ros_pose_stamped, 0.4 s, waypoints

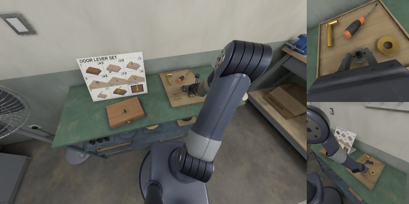R 594 -69 835, 72 16 -68, 22 -98 -1, 44. Camera 13 157 1443, 57 3 -82, 6 -100 0
pose: {position: {x: 0.5942, y: -0.0691, z: 0.8349}, orientation: {x: -0.911, y: -0.099, z: -0.398, w: 0.046}}
gripper: {position: 0.0438}

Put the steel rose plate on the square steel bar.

pose: {position: {x: 0.5978, y: -0.0686, z: 0.8299}, orientation: {x: -0.911, y: -0.099, z: -0.398, w: 0.046}}
